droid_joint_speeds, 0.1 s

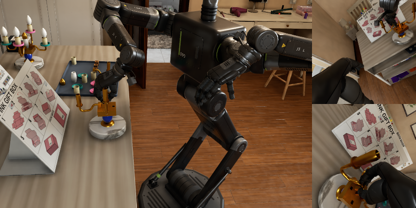R joints 107 10 -110 102 74 -95 104, 440 -44 1031, -13 -25 -96, 94 -33 -4, 6, tips 15 36 124, 24 56 125, 7 58 125, -10 42 56, -22 41 51. L joints 68 121 -38 140 117 -64 9, 236 342 1184, 1 0 -100, -94 34 -1, 96, tips 15 12 123, 21 -106 124, 4 -106 125, -13 -107 122, -28 -104 102. Torso joints 355. Base. Camera 858 912 1652, -49 -70 -52, -84 54 5

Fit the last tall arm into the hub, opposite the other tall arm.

[-0.09, 0.01, -0.03, 0.01, -0.08, 0.06, 0.06, 1.00, 0.000, 0.000, 0.000, 0.000, 0.000, 0.000, 0.000, 0.000, 0.000, 0.000, 0.000, 0.000, 0.000, 0.000, 0.000, 0.01, 0.00, -0.01, 0.00, 0.00, 0.00, -0.01, 0.00, 0.000, 0.000, 0.000, 0.000, 0.000, 0.000, 0.000, 0.000, 0.000, 0.000, 0.000, 0.000, 0.000, 0.000, 0.000, 0.000, 0.000, 0.000, 0.00]
